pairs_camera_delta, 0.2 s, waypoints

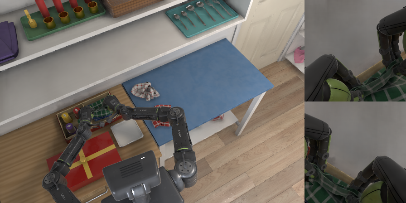R -295 25 1569, -44 21 87, -52 -85 -6, 0, tips 15 32 123, 21 47 124, 4 46 124, -13 48 121, -28 88 109. L -371 62 1552, 7 -2 100, 27 96 0, 0, tips 15 -38 125, 21 -52 126, 3 -49 126, -13 -49 122, -28 -51 109. Base. Camera 2206, -4 -54 -84

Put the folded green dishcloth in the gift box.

R: position x=+0 y=+0 z=+0 rotation rx=-0.2 ry=+0.3 rz=-0.2 grip=+25 thumb thumb_x=+0 thumb_y=-8 thumb_z=+1 index index_x=+0 index_y=+21 index_z=+2 middle middle_x=+0 middle_y=+22 middle_z=+1 ring ring_x=+0 ring_y=+17 ring_z=+0 little little_x=+1 little_y=-16 little_z=+0 | L: position x=+0 y=+0 z=+0 rotation rx=-0.5 ry=-0.1 rz=-0.5 grip=+22 thumb thumb_x=+0 thumb_y=+14 thumb_z=-1 index index_x=-1 index_y=-16 index_z=+0 middle middle_x=+1 middle_y=-18 middle_z=+0 ring ring_x=+0 ring_y=-19 ring_z=+1 little little_x=+0 little_y=-20 little_z=+0 | base forward=+0 left=+1 turn_left=+0.0
